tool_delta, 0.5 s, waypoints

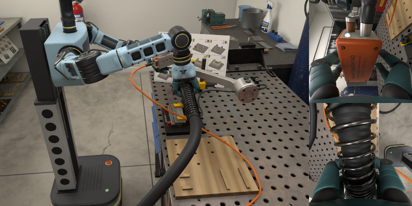R 111 511 870, 15 99 -2, -99 15 4, 0, tips 18 -8 125, 19 2 125, -19 6 126, -19 -7 125. L 55 486 1142, 78 3 -63, -4 100 -1, 79, tips 19 48 131, 19 -48 131, -19 -47 131, -19 47 131. Base. Camera 777, -1 53 85, 100 1 0

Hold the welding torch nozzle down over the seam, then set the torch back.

R518519483500499509500t500510494i500481486m500479485r500517489 L500499441500500500499t500500499i500500500m500500500r500501500 B500500500
